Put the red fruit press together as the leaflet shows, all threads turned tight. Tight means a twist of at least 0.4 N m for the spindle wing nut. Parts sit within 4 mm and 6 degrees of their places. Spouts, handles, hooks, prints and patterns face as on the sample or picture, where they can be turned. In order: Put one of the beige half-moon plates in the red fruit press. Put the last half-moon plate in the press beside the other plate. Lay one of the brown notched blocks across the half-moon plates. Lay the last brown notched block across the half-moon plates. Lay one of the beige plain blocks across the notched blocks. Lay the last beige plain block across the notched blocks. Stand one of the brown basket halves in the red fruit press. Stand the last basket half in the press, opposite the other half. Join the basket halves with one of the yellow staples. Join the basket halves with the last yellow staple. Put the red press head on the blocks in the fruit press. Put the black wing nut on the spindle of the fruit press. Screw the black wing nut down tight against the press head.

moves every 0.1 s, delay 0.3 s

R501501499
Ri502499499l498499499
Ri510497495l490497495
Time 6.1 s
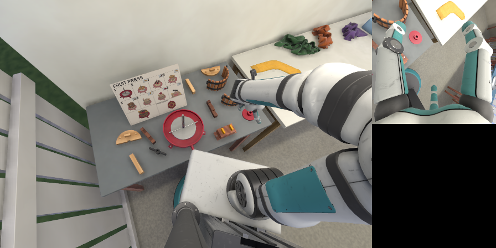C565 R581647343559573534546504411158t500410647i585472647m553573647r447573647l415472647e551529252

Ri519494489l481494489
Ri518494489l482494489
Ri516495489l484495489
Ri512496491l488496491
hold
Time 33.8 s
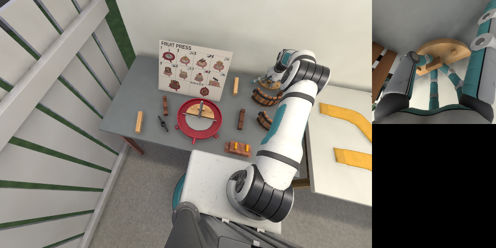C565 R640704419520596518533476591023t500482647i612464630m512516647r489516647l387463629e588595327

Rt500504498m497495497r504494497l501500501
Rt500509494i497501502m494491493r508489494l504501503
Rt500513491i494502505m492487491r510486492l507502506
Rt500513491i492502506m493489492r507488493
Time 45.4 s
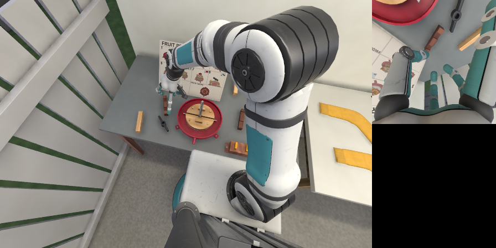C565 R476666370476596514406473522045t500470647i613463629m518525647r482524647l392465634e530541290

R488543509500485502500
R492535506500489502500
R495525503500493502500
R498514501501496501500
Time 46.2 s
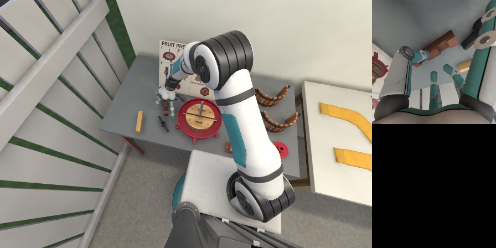C565 R467697376469595503406469487045t500470647i613463629m518525647r482524647l392465634e519564312

R501504499
R501509499
R501514499
R501516499500500501500
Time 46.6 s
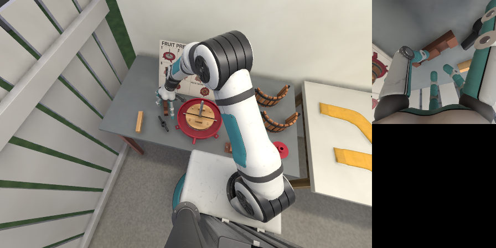C565 R467697376469595503406469487045t500470647i613463629m518525647r482524647l392465634e519564312

R501516499
R501513500
R500509499
R500505499
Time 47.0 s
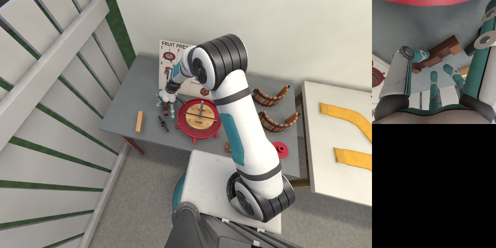C565 R467703376468595503406469487045t500470647i613463629m518525647r482524647l392465634e518567315

R501503499
hold
hold
Rt500502500m499499500r501498500l495498495
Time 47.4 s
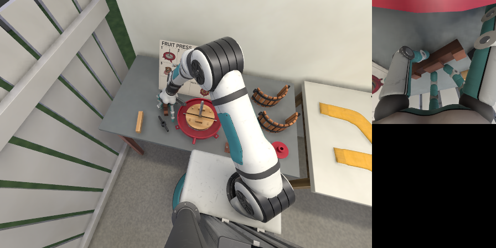C565 R467707376468595503406469487045t500470647i613463629m518525647r482524647l392465634e517570316

Rt500505500m497496500r503496500
Rr503496500
Rt500505500m497496500r504496500
Rt500505500m497496500r504495500
Rt500505500m497496500
Rt500505500m497496500r503495500
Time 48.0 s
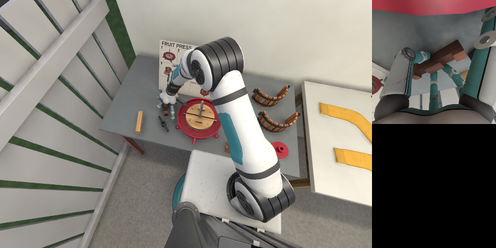C565 R467707377468595503406469487038t500474647i613463629m516522647r484522647l391464633e517570316

Rt500500499m497496500r501499499
Rt500504498m498497498r502496498l497499497
Rt500510495i496502504m496493496r505492495l499500499
Rt500516492i494502505m494491493r507489493l502501502
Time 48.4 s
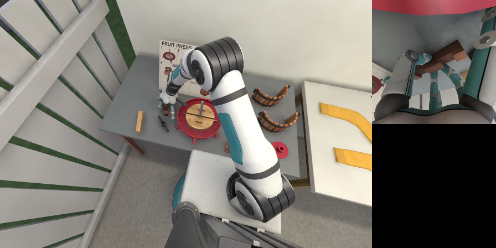C565 R467707377468595503406469487028t500478647i613463629m513518647r487518648l391464633e517570316

R500500499i494502505m494490494r507489494l505502504
Rt500515492i494502505l505502504
R501496499i494502505m497491496r503490495l505502504
R501492499i494502505l506502504
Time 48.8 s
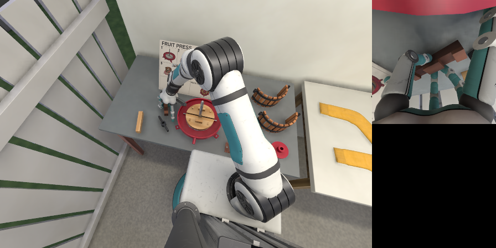C565 R467707377468595503406469487023t500480646i610464632m511516646r490516646l392465634e517570316

R501484499i494502504m498491496r502489495
R500476499i494502504l503501502
R500475499i495502503m499491496r501489495l504501502
R501479499i494502503l504501502
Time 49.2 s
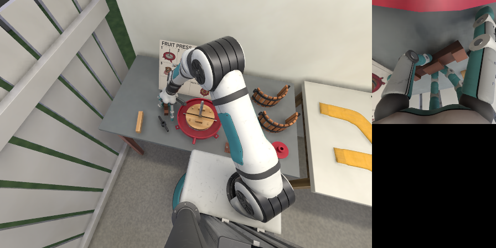C565 R467705376468595503406469487022t500480646i603467638m510516645r491515645l398467639e517569316

R501488499
Rt500516491i495501502m499490496l504501502
Ri495501502m500490496r500489495l504501502
hold
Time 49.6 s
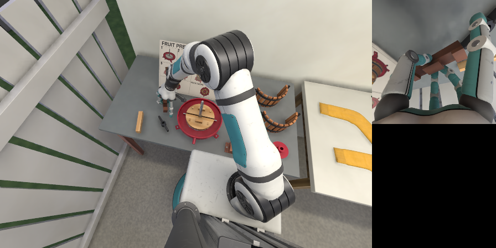C565 R467695377468595503406469487022t500480646i596469642m510515645r491515645l404469642e519563312

R501499498
R504491497500501500500t500515492l502501501
R509481495501502499500
R514470493502502499500t500516491m501490496r499488496l502501501
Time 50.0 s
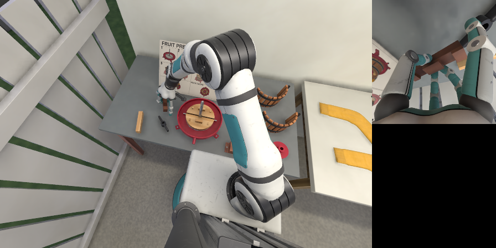C565 R467694376468595503406469487022t500480646i590471644m510515645r491515645l408470644e520563311

R518462491502503499500
R520456490502504499500
R521454489503504498500
R521454489503503498500
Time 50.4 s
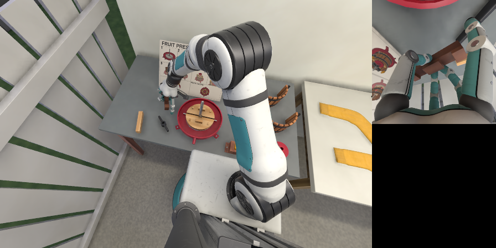C565 R471684374469595506405470489022t500480646i589471645m510515645r490515645l410471645e523556307

R521454489502503499500m502489496r498488495
R522456489502504499500
R525459488502504499500
R530468485501505499500
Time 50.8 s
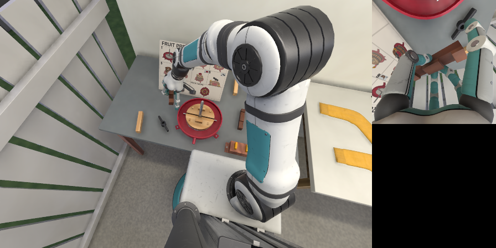C565 R480664370472595512404472493022t500480646i589471645m510515645r490515646l411471645e531543293

R535478483500506499500m503490497r497488496
R541489481498506500500
R545497479497506501500
R547500478497507501500
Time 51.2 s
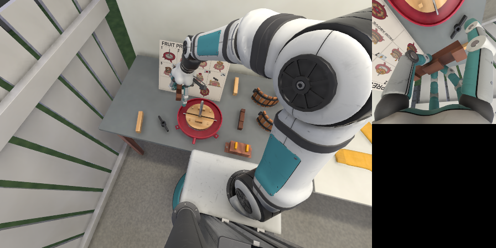C565 R492647365474595516404473500022t500479646i589471645m510515645r490515645l411471645e540534277

R548501478497507500500
R546502478496507500500
R543505480497507501500
R536515484498505500500
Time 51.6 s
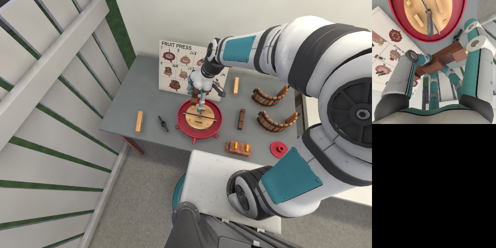C565 R512645356474595515405472511022t500479646i589471645m511515645r490514645l411471645e547531265

R526525488498503500500
R515537493498502500500
R507546497
R502550499t500517490m504490497r497488496
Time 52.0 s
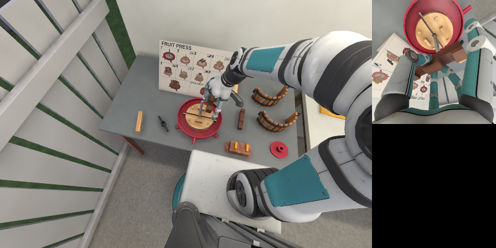C564 R529650348474596514406472520022t500479646i589471645m511515645r490514646l411471645e550530258

R499548500
R497541500
R495533500
R495522500
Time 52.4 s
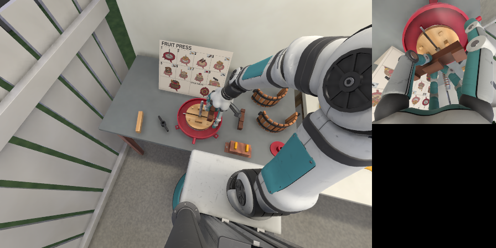C565 R531670347474596512407472522022t500479646i589471645m512515645r489514646l411471645e550532272

R495513500
hold
R500502499
hold
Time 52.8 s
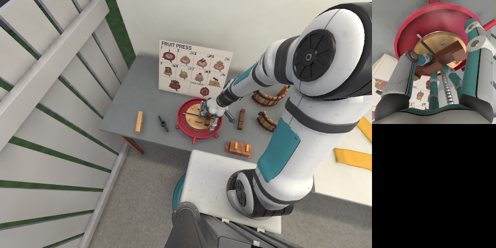C565 R529682347474596513406472522023t500479646i589471645m512515646r489514646l411471645e549537285

hold
R499501500
R498502500
R498504499501500499500
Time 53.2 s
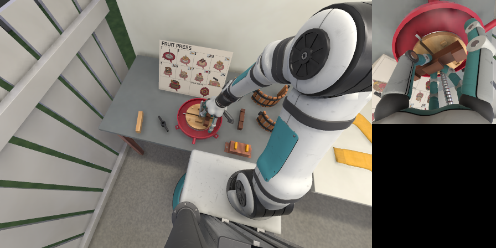C565 R528683347474596513406472522023t500479646i589471645m512515646r489514646l411471645e548537287

R497505499
R498505499
R499506500t500518490m502490497r497489497
R500506499
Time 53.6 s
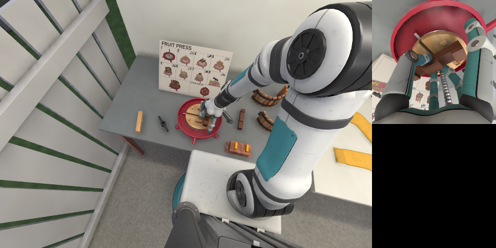C565 R527684348475596513406473522023t500479646i589471645m512515646r489514646l411471645e548538288

R501506499
R501506498
R501505498r499488495
hold
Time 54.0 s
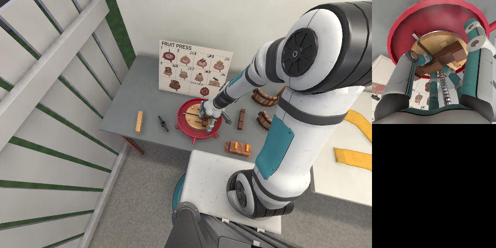C565 R527686348475596513406473522024t500480646i589471645m513515646r488515647l411471645e547539290

R501501499
hold
hold
Rt500509495m500495498r500494498
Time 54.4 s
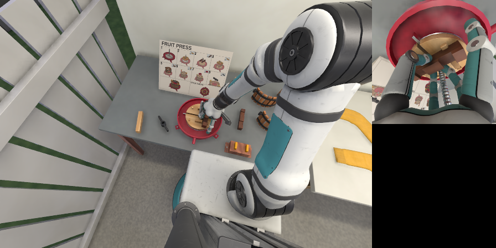C565 R527688348475596513406473522024t500480646i589471645m513515646r488515647l411471645e547539291

Rt500500499m500499500r500499500
Rt500499500m501500500r499500500
Rm501501500r499501500
Rt500500499
Rt500499500m501501500r499501500
Rt500496500i502500499m504504500r496504500l498499499
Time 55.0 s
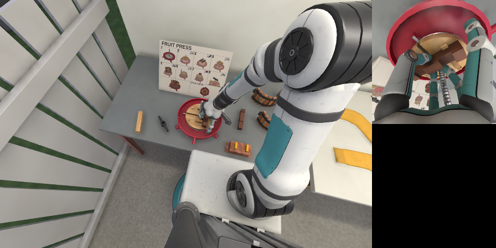C565 R527688348475596513406473522026t500478646i589471645m513516646r488516647l411471645e547539291

Rt500492500i511497494m504506500r495507499l488496493
Rt500495500i516495491l487496492
Ri514495491r498504500l487496492
Ri511496492m500502500l488496491
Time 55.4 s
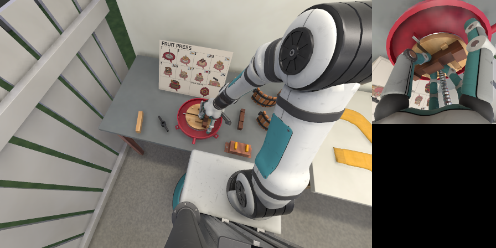C565 R527688348475596513406473522030t500476646i589471645m514518646r486517647l411471645e547539291

Ri509497493l490496492
R501498499i507498494l492497493
R501494499
R501488498i501500499
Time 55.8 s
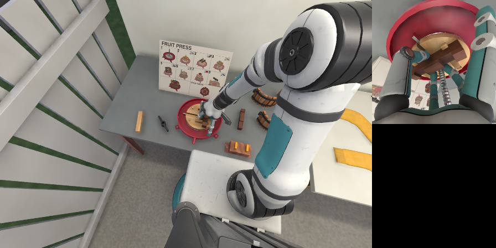C565 R527688348475596513406473522042t500471646i605466635m517523646r483523647l395466636e547539291

R501483498
R503482497499505500500t500499500i502499498m501501500r500501500
R508486493497512499500i504499496
R514486489496520498500
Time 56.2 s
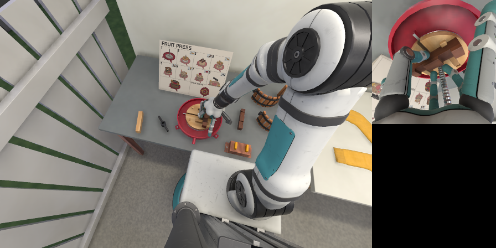C565 R527685348475596513406473522042t500471646i609464632m517523646r482523647l388463630e547538288

R518482484495527498500
R521479482494531498500
R522478481494534498500i503499497
R523478481495535498500
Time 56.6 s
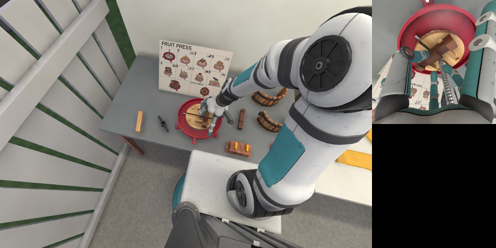C565 R530677345479597514411475539044t500470646i610464632m517524646r483524647l388463629e548534279

R524478483496538498500i504499496
R526480484496541498500
R526486489497542499500
R526492494498543500500
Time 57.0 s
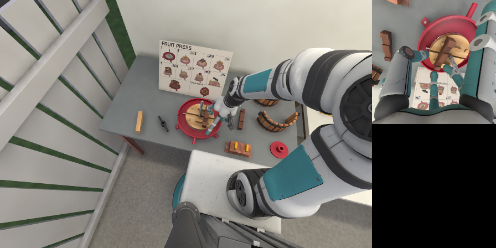C565 R540667337489598514441482579044t500470646i610464632m518524646r482524647l388463629e550530262

R526497499498543500500
R527500502499543501500
R526503503500542501500
R525507504501542500500
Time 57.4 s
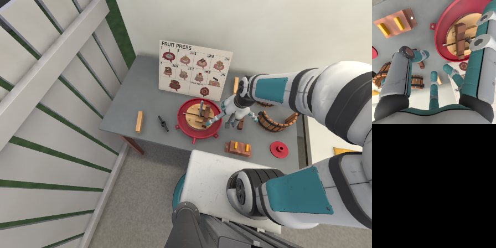C564 R551660333499599514499486599044t500470646i611464631m518524646r482524647l388463629e551529251

R524514508501541499500
R523523513501540497500
R521530518501537496500
R519534520501534495500
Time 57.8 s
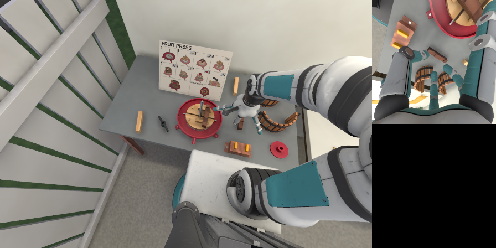C564 R563661334506599511560487579044t500470646i611464631m518524646r482524647l388463629e551529254

R518536519502533494500
R517536519503532493500
R516535519504530493500
R515535517504528494500
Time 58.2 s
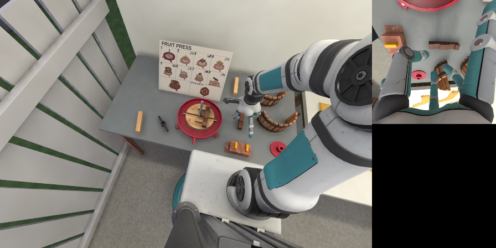C565 R572673341516598505592483534044t500470646i611464631m518524646r482524647l388463629e554533275

R513533515504524494500
R510526510504517495500
R505518505503510497500
R502509501
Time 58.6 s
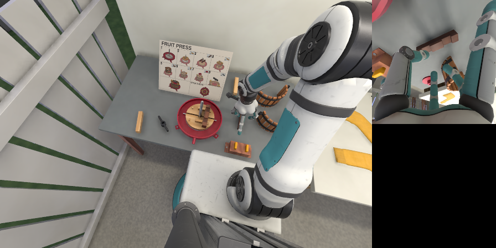C565 R580688349527596499596473489044t500470646i611464631m518524646r482524647l388463629e556543296

hold
hold
hold
R501501499
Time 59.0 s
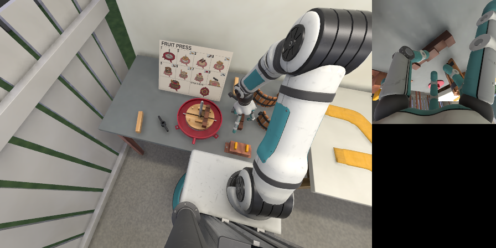C565 R583697352532595497591469471044t500470646i611464631m518524646r482524647l388463629e557549305

R501505499
R501510499
R500514499
R500516500
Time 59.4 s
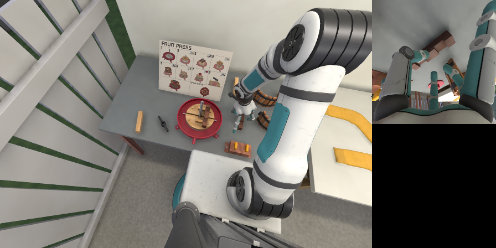C565 R583697352532595498591469472044t500470646i611464631m518524646r482524647l388463629e557549305

R500516500
R501514499
R501510498
R500506499
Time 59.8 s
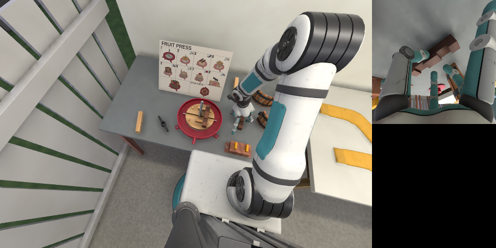C565 R583703352532595497591469472044t500470646i611464631m518524646r482524647l388463629e558552309

R500504499
hold
R501501499500501500500
R501500499t500501500i502499498m499499500r501498500
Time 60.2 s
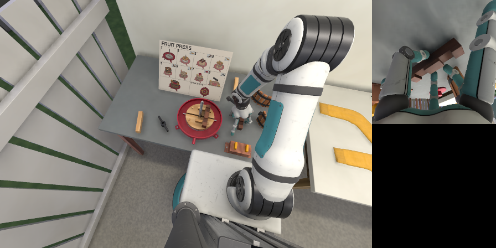C565 R582707352532595497591469471044t500470646i611464631m518524646r482524647l388463629e558555312

Rt500505500m497496500r503496500
Rr503496500
Rt500505500m497496500r503496500
Rt500505500m497496500r503495500
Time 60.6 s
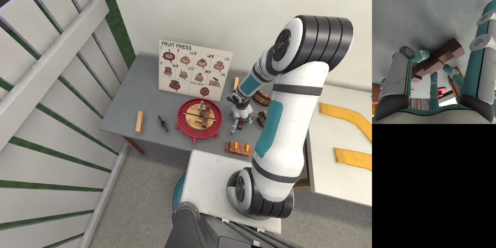C565 R583707352532595497590469471043t500470646i611464631m517524646r483524647l388463629e558556313

Rt500505500m497496500r503496500
Rt500505500m497496500r503495500
Rt500499500m497496500r501499500
Rt500505497i501500499m498496498r503495497l501501501
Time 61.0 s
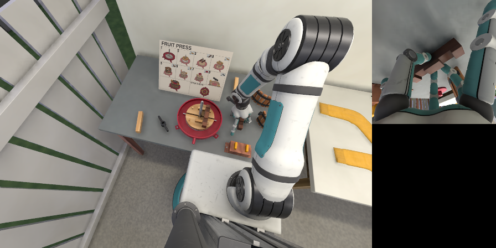C565 R583707352532595497590469471031t500477647i611464631m514519647r486519647l388463629e558556313

Rt500511494i498501502m496492495r506491494l505502505
Rt500516491i495502505m494490493r507489492l506502505
R501497499i493502506r506490494l506502505
R501492499t500515492i492502506r504490495l506502505
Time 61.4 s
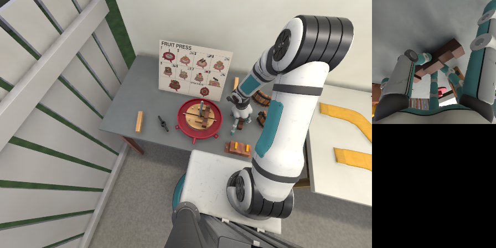C565 R583707352532595497590469471025t500478646i611464631m511516647r488516647l388464630e558556312

R500484498i494502505m497492496r503490496l506502505
R500478498i496501503m498491496r502490496l506502504
R500476499i496501503l506502504
R501480500
